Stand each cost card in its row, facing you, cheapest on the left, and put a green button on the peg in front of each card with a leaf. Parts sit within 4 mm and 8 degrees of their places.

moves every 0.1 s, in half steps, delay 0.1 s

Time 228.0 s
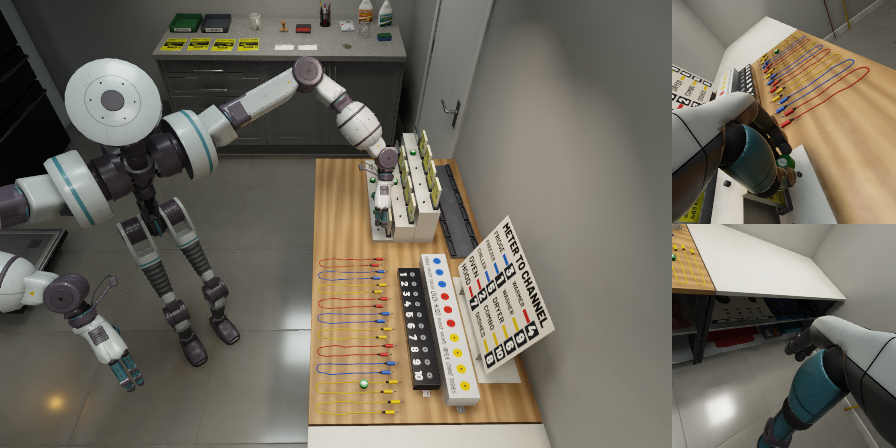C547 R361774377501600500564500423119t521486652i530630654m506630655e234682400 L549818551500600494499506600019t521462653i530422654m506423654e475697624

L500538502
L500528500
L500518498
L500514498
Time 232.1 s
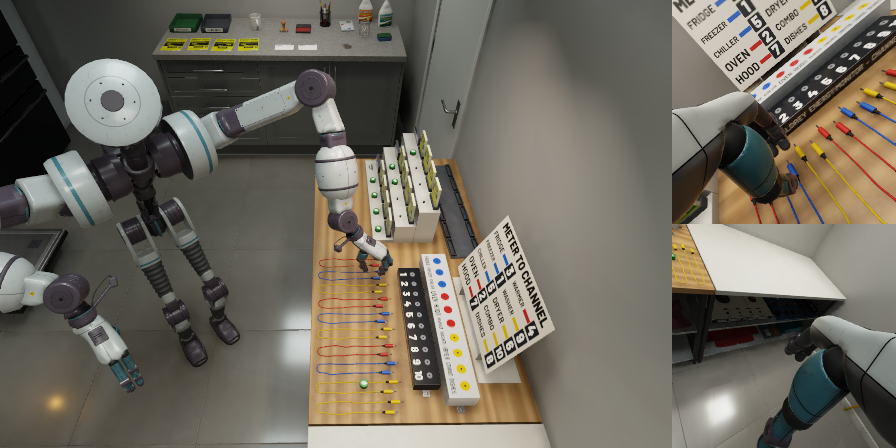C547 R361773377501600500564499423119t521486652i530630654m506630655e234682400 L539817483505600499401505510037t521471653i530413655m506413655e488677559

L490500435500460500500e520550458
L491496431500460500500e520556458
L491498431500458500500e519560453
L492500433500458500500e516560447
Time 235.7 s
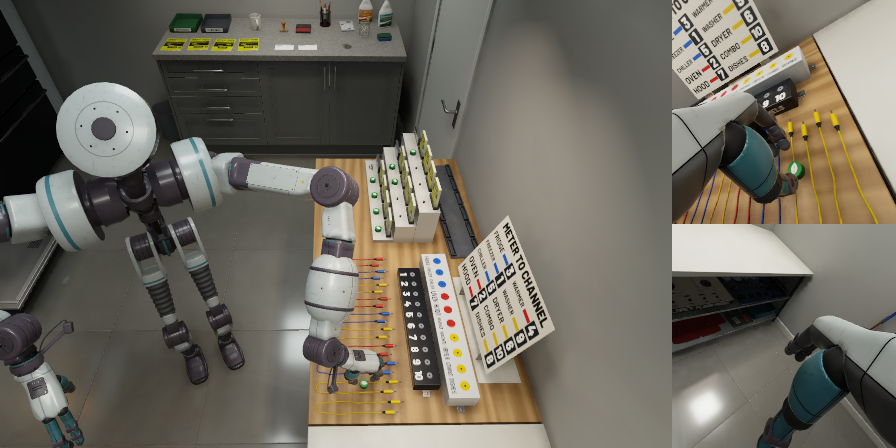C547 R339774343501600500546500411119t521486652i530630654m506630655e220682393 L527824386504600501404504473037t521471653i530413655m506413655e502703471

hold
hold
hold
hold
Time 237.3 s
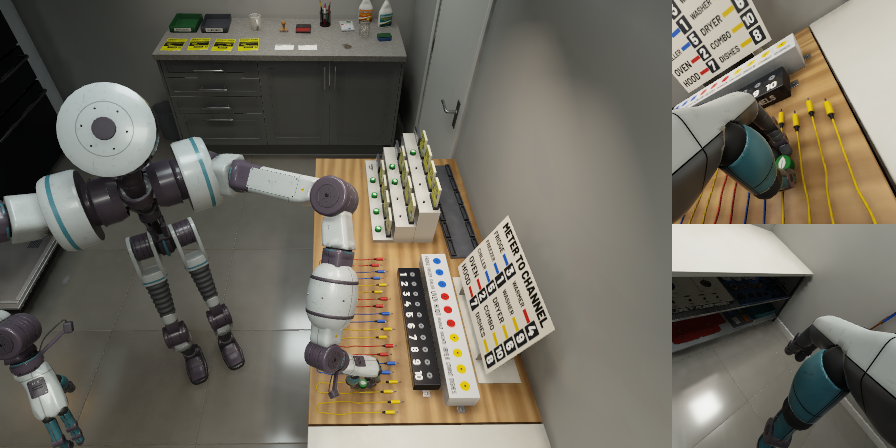C547 R339774344501600500546500411119t521486652i530630654m506630655e220682393 L526831386504600500404504474018t521462653i530425655m505423654e502707469

L503486506m501506498
L506468515500504500500i499510497
L513458545500514500500t501487496i500509497m500505498
L520464578500524500500
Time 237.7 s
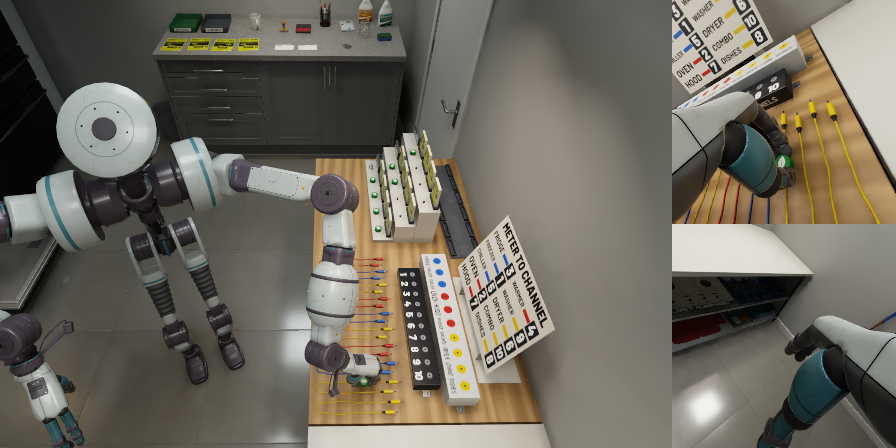C547 R339774343501600500546500411119t521486652i530630654m506630655e220682393 L528826389504600500403504477018t521462653i530424655m506423655e504703474

L526472603500532500500t501486496i500510497
L529476611500534500500t501484496i499511497m501506498
L530478615500536500500
L530478615500536500500
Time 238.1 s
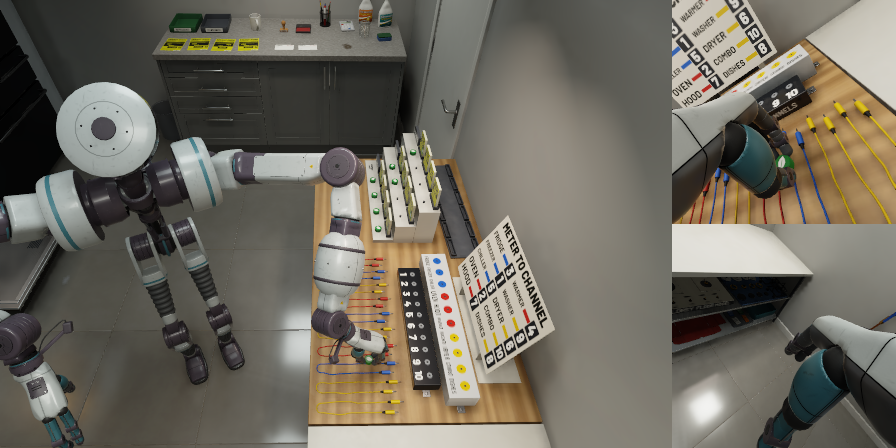C547 R339773344501600500546499411119t521486652i530630654m506630655e219682393 L533821407505600500400505497018t521462653i530425655m506423654e510699503

L529478611500534500500
L527478605500532500500
L522484590500528500500
L517488572500522500500
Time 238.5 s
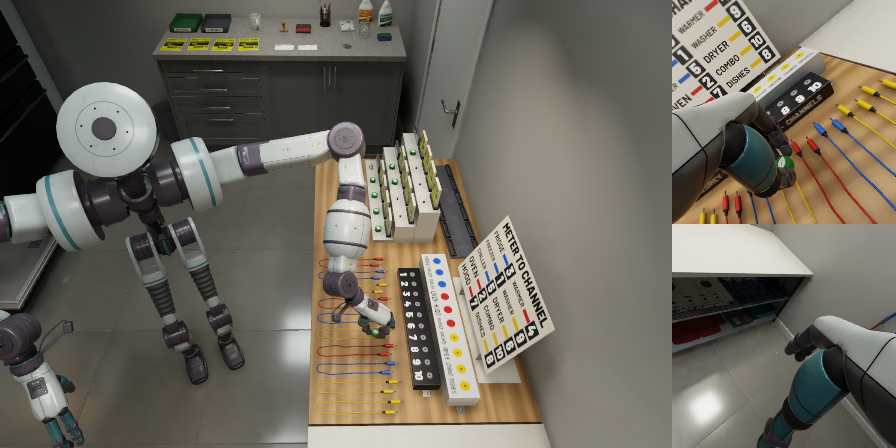C547 R339773344501600500546499411119t521486652i530630654m506630655e219682393 L539816431505600498403505523018t521462653i530425655m506423655e511705538

L517490560500518500500
L515488556502518502500
L515490554500516502500
L512492551500516500500e454646608
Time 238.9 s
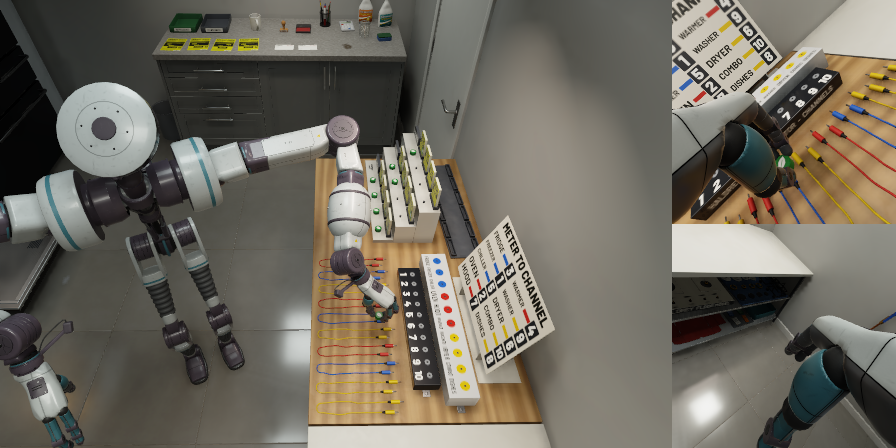C547 R339774343501600500546500411119t521486652i530630654m506630655e219682393 L542814442504600498406504535018t521462653i530425655m506423655e506725563

L512494549500516500500e451626587
L514492550500514500500e452588570
L515490554500516500500e448578567
L520486574500522500500e433580577
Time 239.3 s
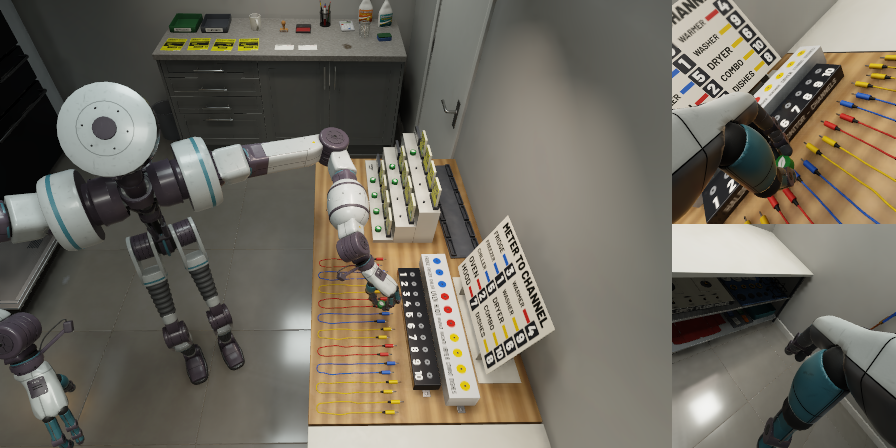C547 R339773344501600500546499411119t521486652i530630654m506630655e220682393 L544812452504600498411504545018t521462653i530425655m506423655e496746579

L525482593500530500500
L529478611500532500500e409586581
L528476615500534500500e412574570
L528478613500536500500e424544560
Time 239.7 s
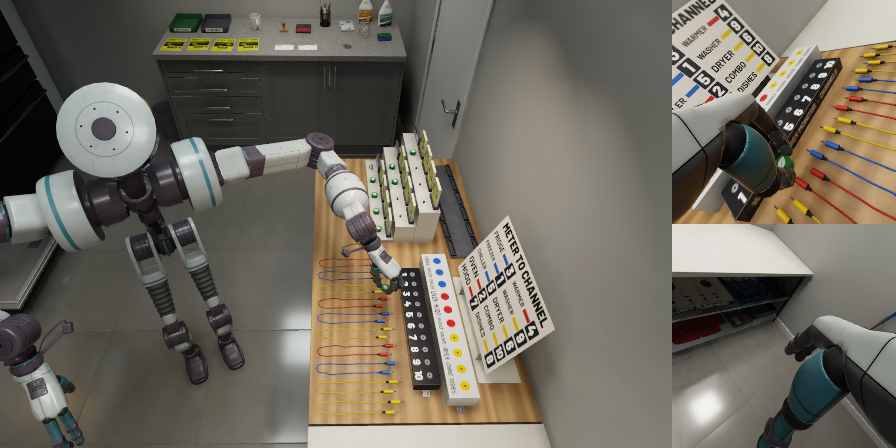C547 R339773344501600500546499411119t521486652i530630654m506630655e220682393 L550808472503600497423505563018t521462653i530425655m506423655e479763595

L529480611502538500500e437522552
L531478610502536500500
L530478613500536500500
L530476613500536502500
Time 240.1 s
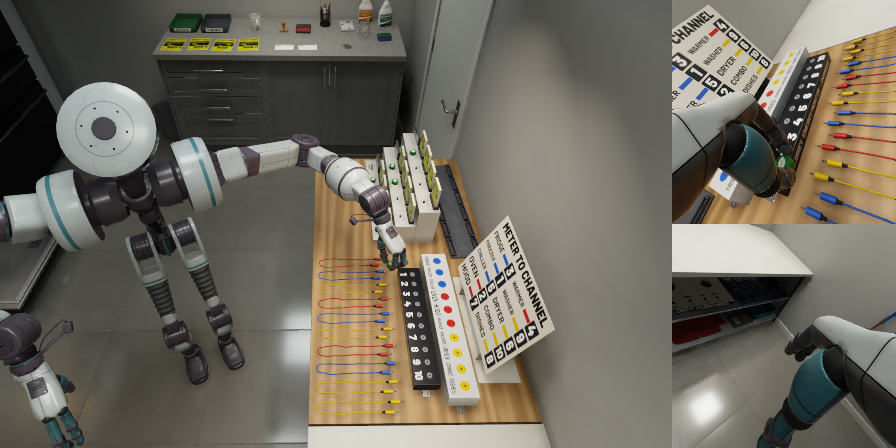C547 R339774343501600500546500411119t521486652i530630654m506630655e220682393 L556804495504600496441506581018t521462653i530425655m506423655e467767604

L530478613502536502500
L529478611502536502500
L529478611502536502500
L531478610502536502500
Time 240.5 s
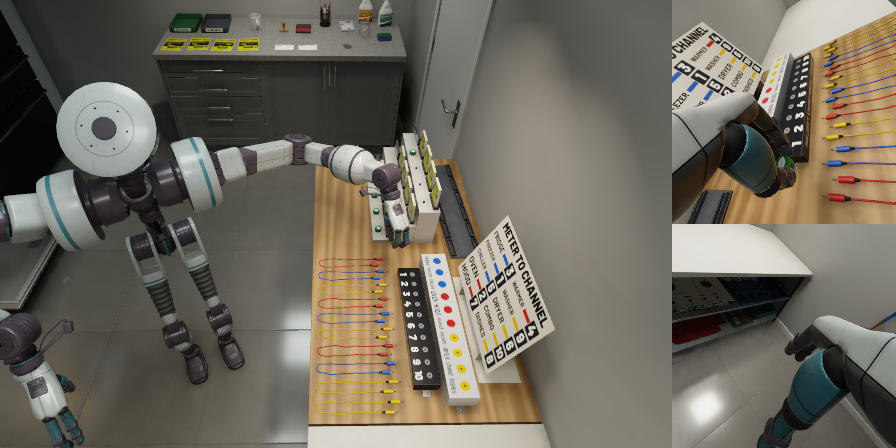C547 R339773344501600500546499411119t521486652i530630654m506630655e220682393 L562799518503600495463506593018t521462653i530425655m506423655e463769607

L531478610502536502500e516484496
L529478611502536502500e521476495
L529478609502536502500e529468491
L527480597502534502500e533466489
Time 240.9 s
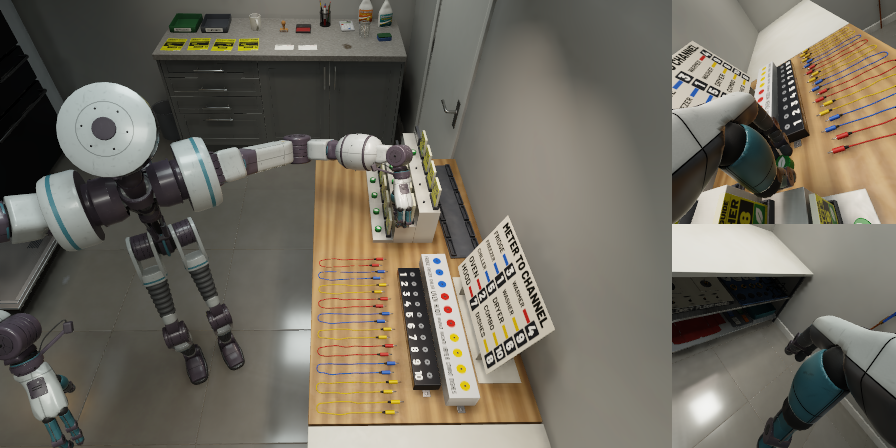C547 R339774344501600500546500411119t521486652i530630654m506630655e220682393 L567795540502600494486506599018t521462653i530425655m506423655e465766606

L523482579504528501500
L513490547504516501500t503484495
hold
L502500500
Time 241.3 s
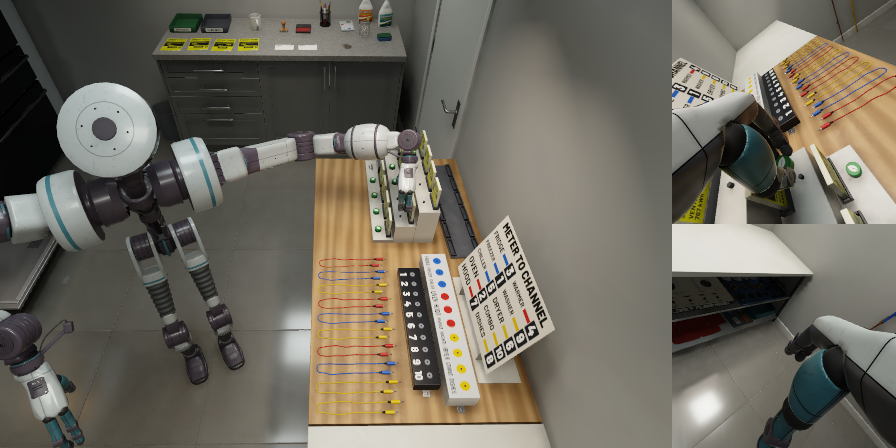C547 R339773344501600500546499411119t521486652i530630654m506630655e220682393 L571792551501600494499506600018t521462653i530425655m506423655e469762605

hold
Lt501487497i499509497m500505498
L500512498503500504500t501489497i499508497m500504498
L497534496505500505500
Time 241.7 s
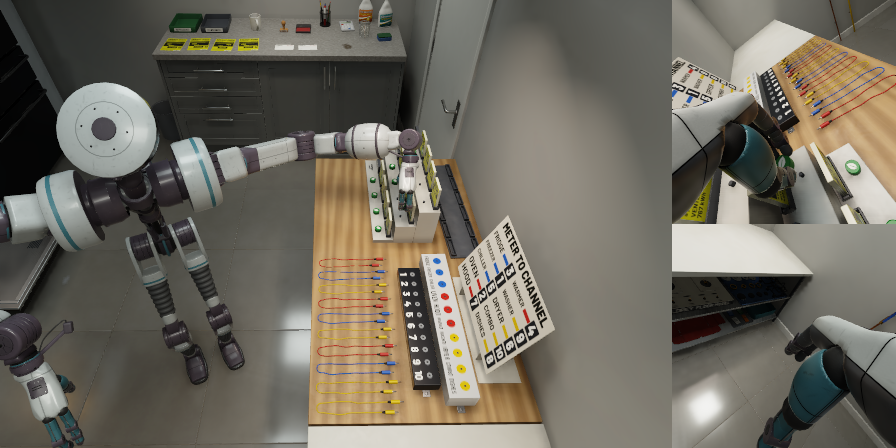C547 R339774344501600500546500411119t521486652i530630654m506630655e220682393 L571792551501600495499505600018t522462653i530425655m506423655e470762604

L497550494507500505500
L497550496
L500538498
L500528502i500507498
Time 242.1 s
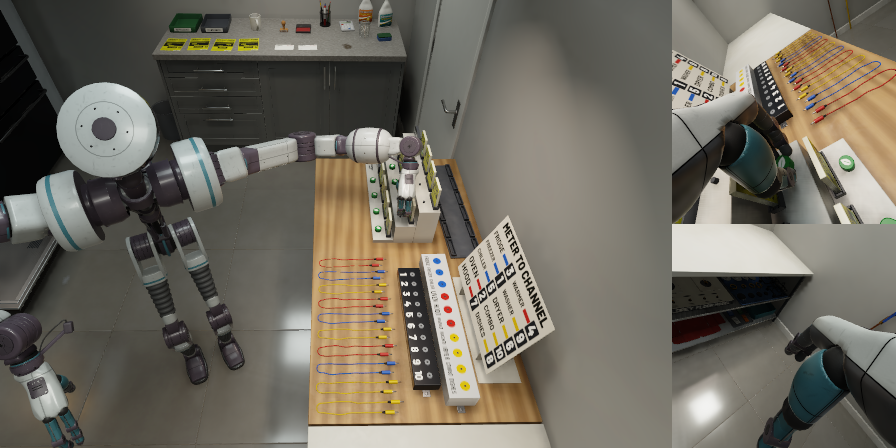C547 R339774344501600500546500411119t521486652i530630654m506630655e220682393 L570801551498600499499501600018t522463653i530425655m506423654e469763604

L500518502
L498516500
L500512500m500504499
hold
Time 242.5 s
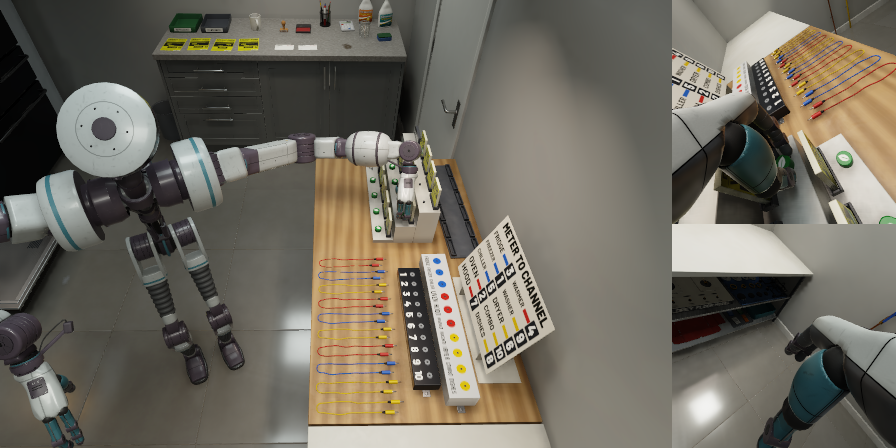C547 R339773344501600500546500411119t521486652i530630654m506630655e220682393 L570806551498600498499502600018t522462653i530424655m506423654e469765604

hold
hold
L500502500t500492498i500506498m500503499
Lt500497500i500502500m500501500
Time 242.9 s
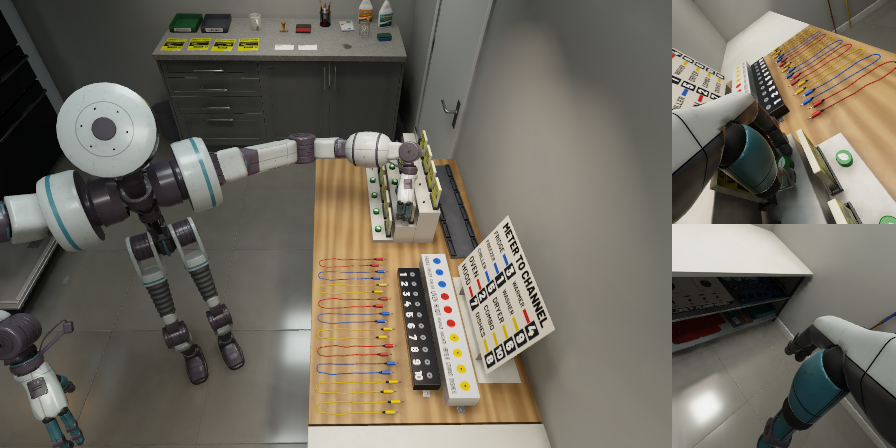C547 R339773344501600500546500411119t521486652i530630654m506630655e220682393 L570806551498600498499502600018t522462653i530424655m505423655e469765604

Lt500501500i500499500m500499500
hold
L500500500i500499500m500499500
L500494500t500501500i500499500m500499500
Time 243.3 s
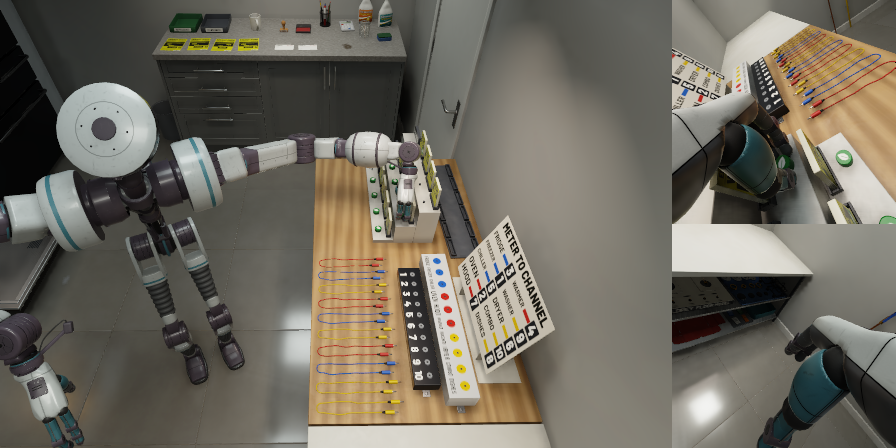C547 R339774344501600500546500411119t521486652i530630654m506630655e220682393 L570806551498600498499502600022t521464653i530423655m505422655e469765604

L496474499t500503500i500497500m500496500e497488507
L486456498t500507500i500490500m500492500
L457456499t500510500i500488500m500490500
L425468500t500509500i500489500m501490500
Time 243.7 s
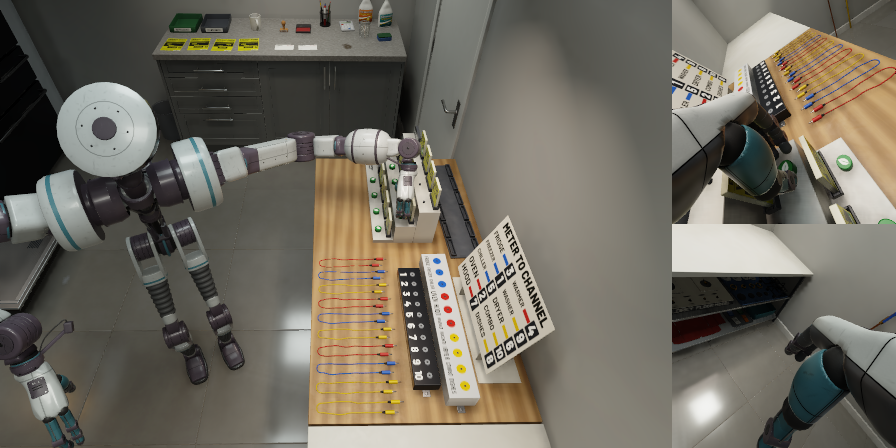C547 R339774344501600500546500411119t521486652i530630654m506630655e220682393 L567799550498600498499502600035t521470653i530415655m505414655e467764606

L399478502t500505500m501494500
L387482499e414528546
L381482500e408526545
L380482498498500502500e409526538
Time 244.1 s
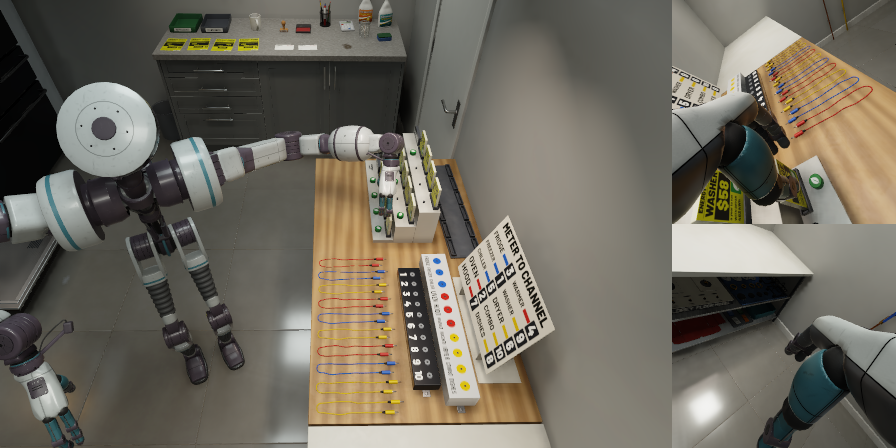C547 R339773344501600500546499411119t521486652i530630654m506630655e220682393 L545795551499600499499501600046t521475653i530409655m506409655e450769615

L380484498e410528532
L382484498e411524528
L394486498e421520523
L413488497e434516516
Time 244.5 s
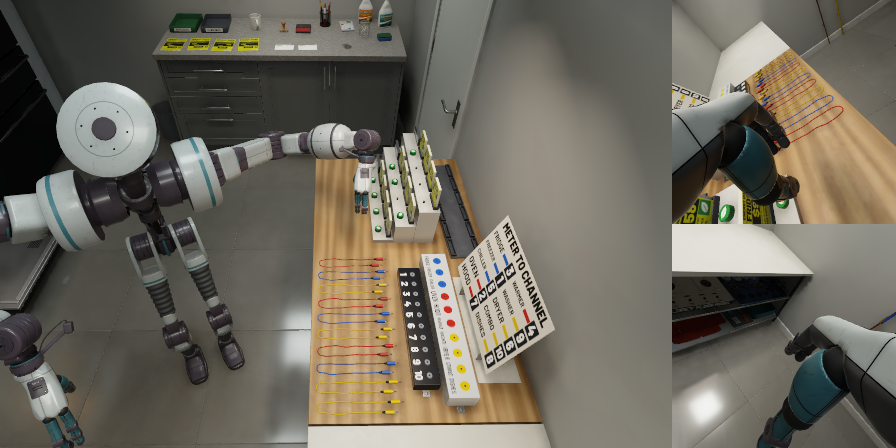C547 R339773344501600500546499411119t521486652i530630654m506630655e220682393 L520791550499600499499501600046t521475653i530409655m506409655e432774621

L447494498e461508510
L480498499e484502504
hold
hold
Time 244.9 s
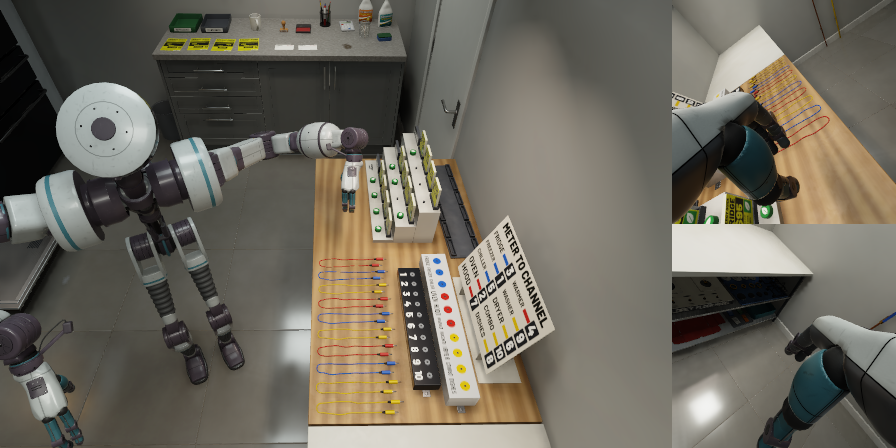C547 R339773344501600500546499411119t521486652i530630654m506630655e220682393 L516790550498600498499502600046t521475653i530409655m506409655e427775622

hold
hold
L498498500
L498498502
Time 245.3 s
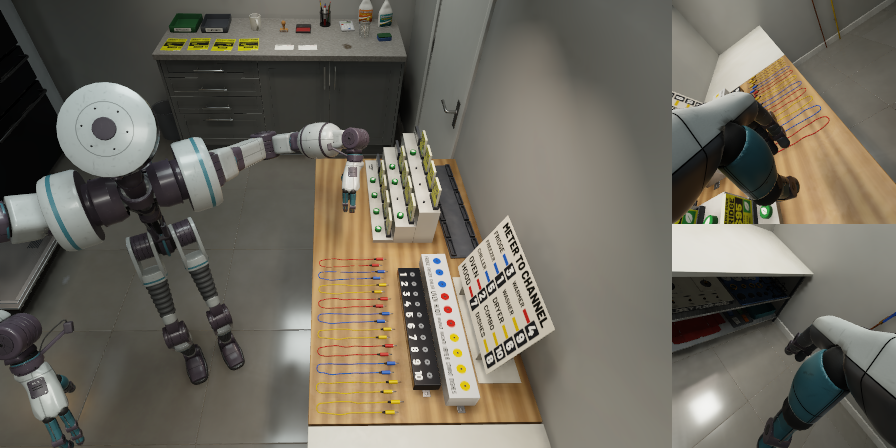C547 R339773344501600500546500411119t521486652i530630654m506630655e220682393 L516790550498600498499502600046t521475653i530409655m506409655e428775622

hold
hold
hold
hold
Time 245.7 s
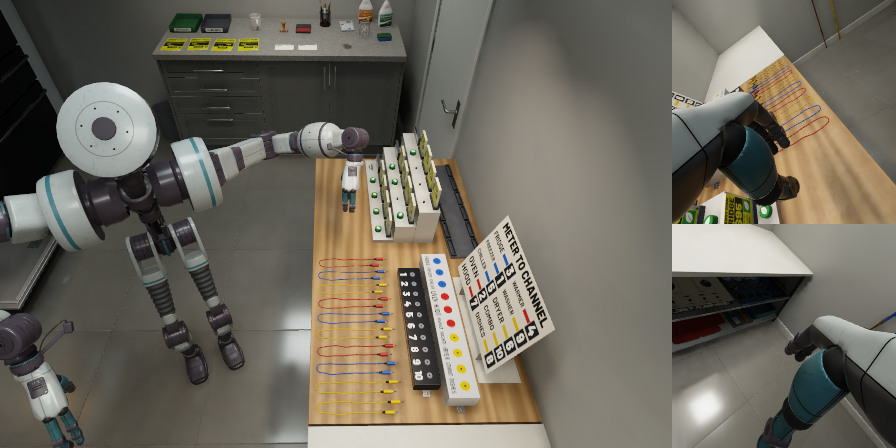C547 R339773344501600500546500411119t521486652i530630654m506630655e220682393 L516790551498600498499502600046t521475653i530409655m506409655e427775622

hold
hold
hold
hold
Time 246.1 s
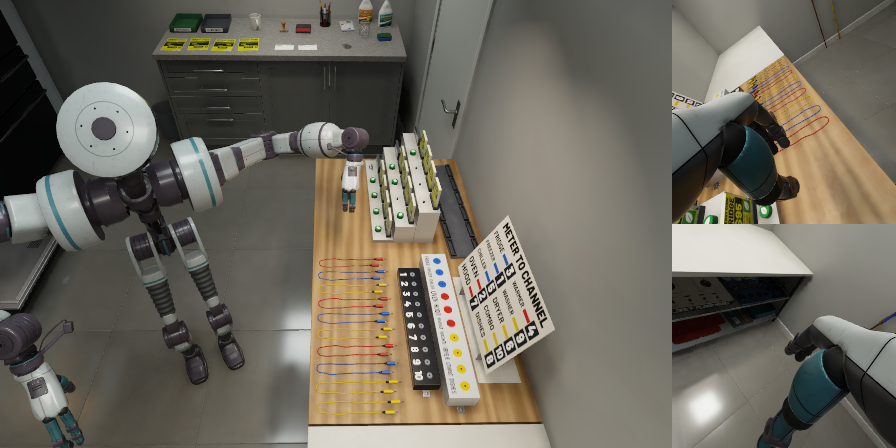C547 R339773344501600500546500411119t521486652i530630654m506630655e220682393 L516790551498600498499502600046t521475653i530409655m506409655e427775622

hold
hold
hold
hold
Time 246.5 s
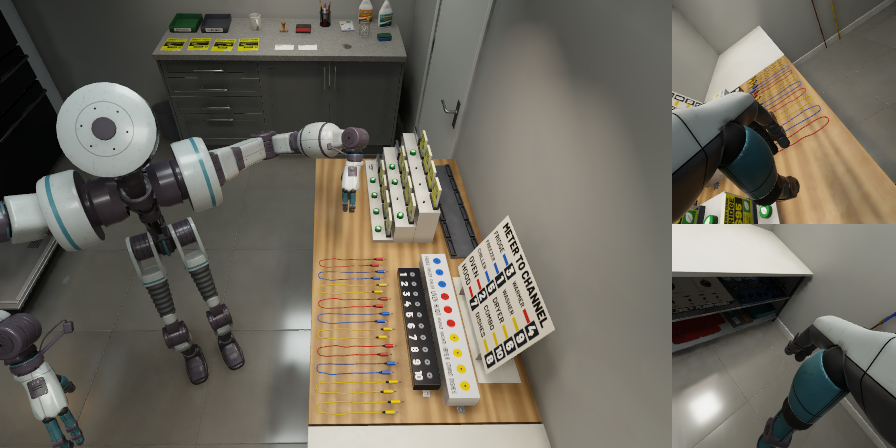C547 R339773344501600500546500411119t521486652i530630654m506630655e220682393 L516790551498600498499502600046t521475653i530409655m506409655e427775622

done
